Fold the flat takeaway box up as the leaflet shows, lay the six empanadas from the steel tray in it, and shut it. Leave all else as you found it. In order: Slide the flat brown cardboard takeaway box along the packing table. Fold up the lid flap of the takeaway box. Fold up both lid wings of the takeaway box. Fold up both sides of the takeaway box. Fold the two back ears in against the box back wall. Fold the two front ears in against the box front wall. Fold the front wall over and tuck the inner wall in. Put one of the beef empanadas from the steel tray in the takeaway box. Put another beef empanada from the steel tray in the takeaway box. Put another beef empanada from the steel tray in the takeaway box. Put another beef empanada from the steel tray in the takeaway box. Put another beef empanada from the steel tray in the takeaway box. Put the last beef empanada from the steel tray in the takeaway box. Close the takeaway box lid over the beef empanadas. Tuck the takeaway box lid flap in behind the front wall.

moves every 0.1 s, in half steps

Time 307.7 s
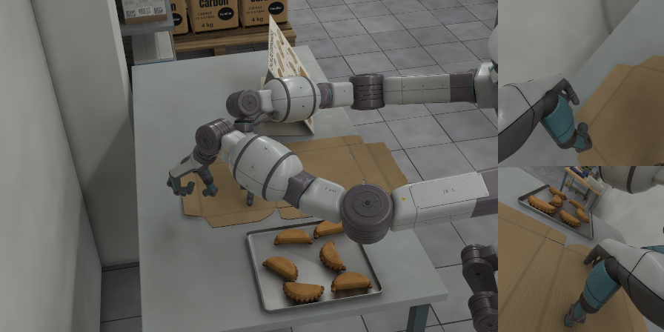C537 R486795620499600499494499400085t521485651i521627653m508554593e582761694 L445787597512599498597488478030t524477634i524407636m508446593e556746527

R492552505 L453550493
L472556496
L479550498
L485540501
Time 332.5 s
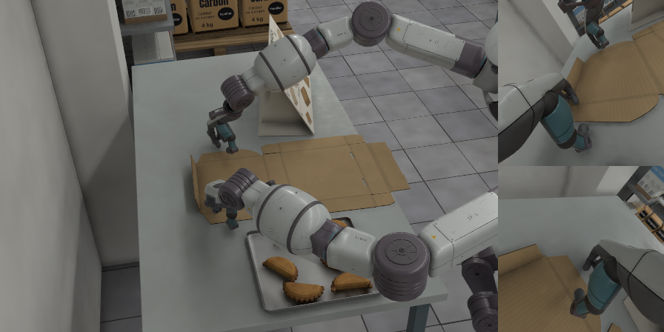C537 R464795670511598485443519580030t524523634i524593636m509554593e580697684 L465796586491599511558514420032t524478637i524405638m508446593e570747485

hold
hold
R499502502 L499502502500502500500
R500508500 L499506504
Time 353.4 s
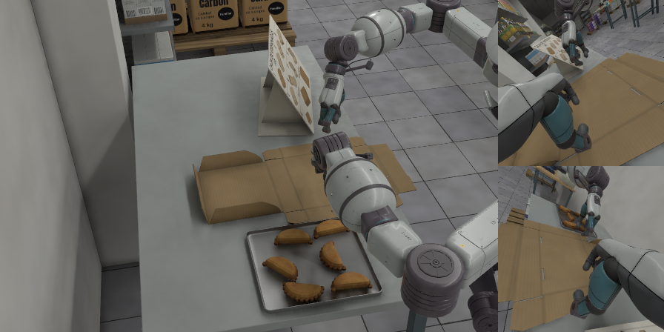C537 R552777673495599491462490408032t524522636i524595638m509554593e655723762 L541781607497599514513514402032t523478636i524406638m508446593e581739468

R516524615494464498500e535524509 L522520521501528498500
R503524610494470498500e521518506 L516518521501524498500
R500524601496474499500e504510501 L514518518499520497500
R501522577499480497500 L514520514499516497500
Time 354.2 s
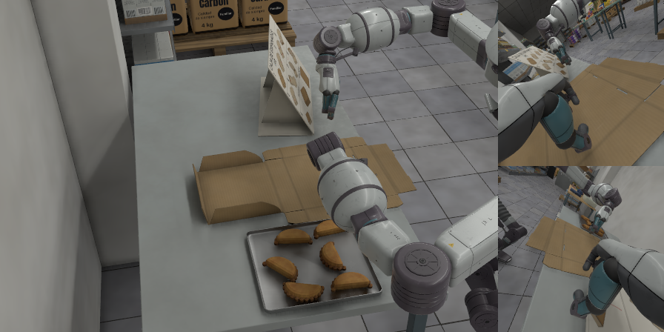C537 R554783699498599486487486402032t524522636i524595638m509554593e661728764 L545785612500599514494514401032t523478636i524406638m508446593e577743473

L500502500
hold
hold
B500499501
B497495507
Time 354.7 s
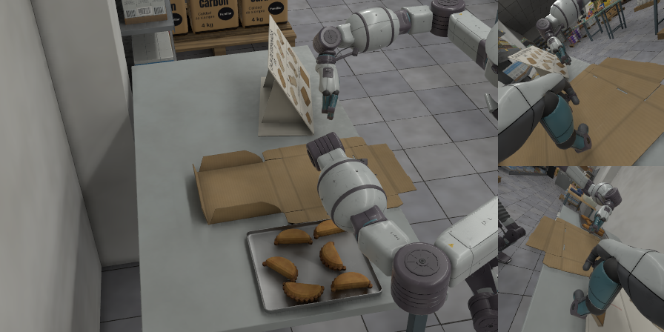C537 R554783699499599486486486402032t524522636i524595638m509554593e660728764 L545786612501599514494514401032t523478636i524406638m508446593e577744473

B492488516
B486481527
B482474536
B479469543
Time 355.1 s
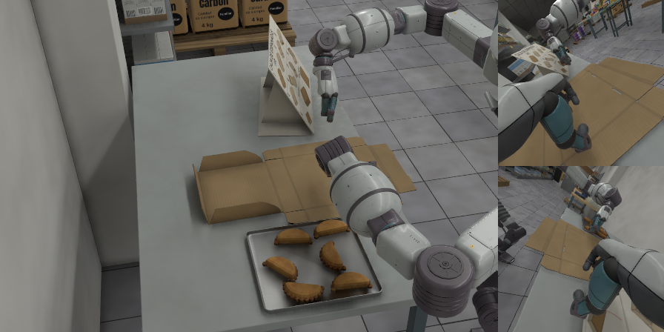C537 R553783694500599486493486401032t524522636i524595638m509554593e654728767 L550786607500599514501514401032t523478636i524406638m508446593e592744471

B477466547
B476464548
B476465547
B478467544
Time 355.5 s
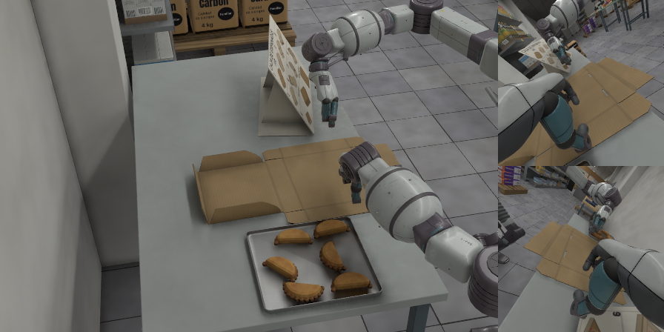C537 R551783686502599486507486401032t524522636i524595638m509554593e642728772 L561786600498599514514514402032t523478636i524406638m508446593e621744470

B481472539
B485477532
B489484522
B495492512
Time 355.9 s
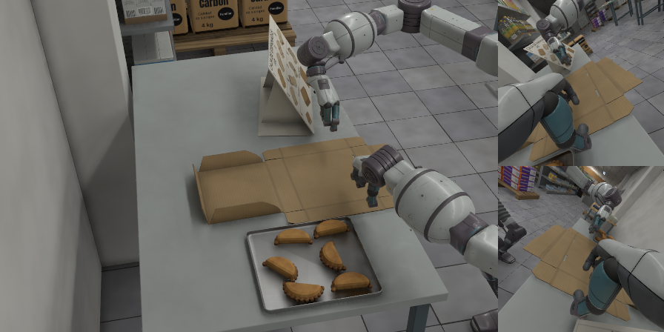C537 R551783680503599486516486402032t524522636i524595638m509554593e633728774 L569786595496599513524514404032t523478636i524406638m508446593e641744472

hold
hold
hold
hold
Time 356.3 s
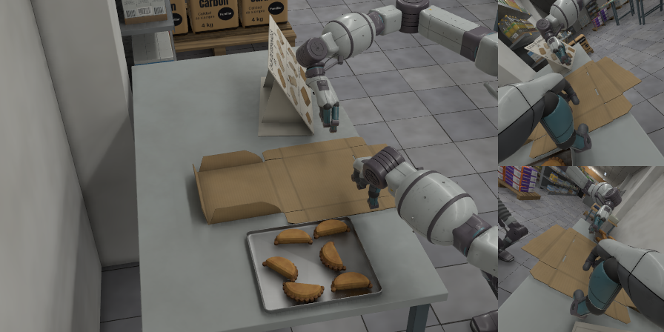C537 R550783679503599487517486402032t524522636i524595638m509554593e632728774 L569786594496599514524514404032t523478636i524406638m508446593e642744472

hold
hold
hold
R500504500 L500504500
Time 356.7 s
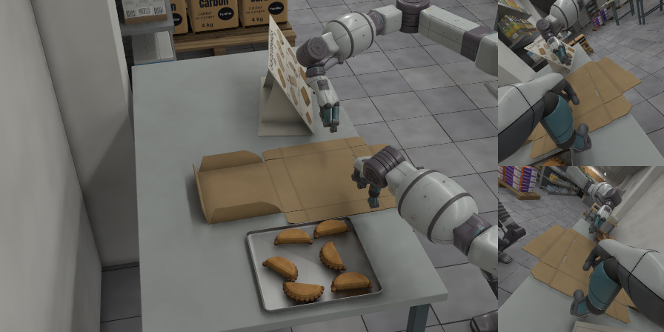C537 R551783680503599486517486402032t524522636i524595638m509554593e632728774 L569786594496599513524514404032t523478636i524406638m508446593e642744472

R505524504 L500516500500502500500
R511544506499502502500 L501532498
R507552505 L499544497500502500500
R501544503 L498544499
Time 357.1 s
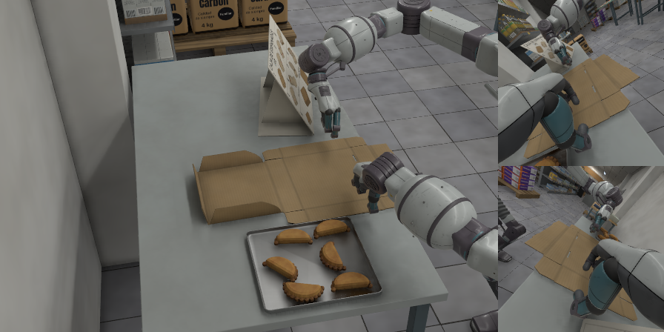C537 R552790681502599486516486402032t524522636i524595638m509554593e634730775 L569791594497599513523514404032t523478636i524406638m508446593e642747472

R500532500 L500532500
R500520500 L501520498
R502510501 L501508498
hold
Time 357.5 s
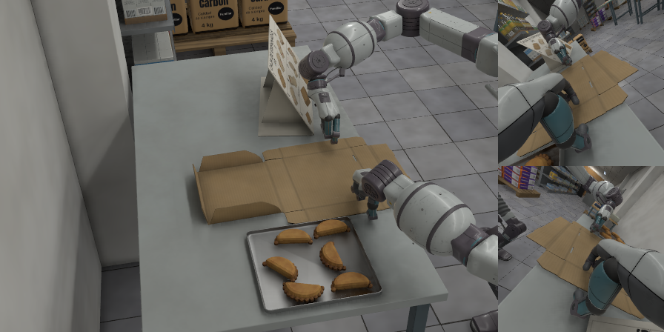C537 R552795681502599486516486402032t524522636i524595638m509554593e633732775 L569796594496599513523514404032t523478636i524406638m508446593e643749472

R500500500
hold
hold
R501504498 L499506502
R501510496 L500512504
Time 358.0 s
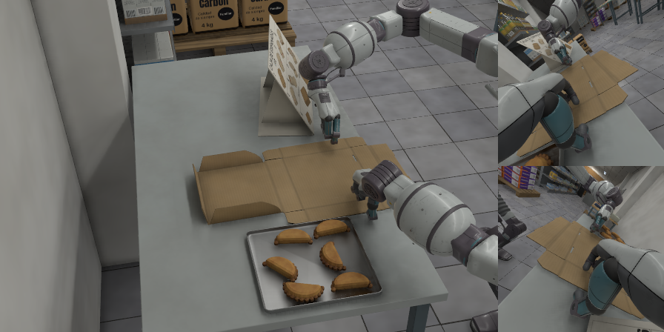C537 R552796680502599486516486402032t524522636i524595638m509554593e633732775 L569797594496599513523514404032t523478636i524406638m508446593e643750472

R500514496 L500514504501500498500
R499514497 L499512502
R499510497 L499510502
R501506496 L499508504
